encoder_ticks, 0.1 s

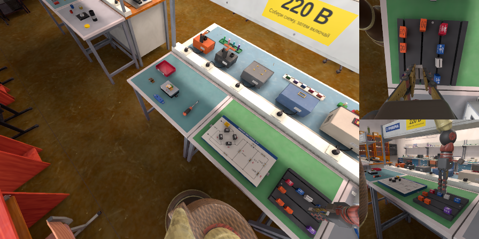R joints 23 34 34 85 -1 27 -126, 562 -226 115, -1 0 -100, 97 24 -1, 19. Torso joints 383. Base. Camera 16 239 1055, 26 38 -89, 82 -57 -1
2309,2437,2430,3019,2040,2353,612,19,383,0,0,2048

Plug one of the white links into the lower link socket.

2259,2399,2455,3069,2047,2318,658,0,383,0,0,2048
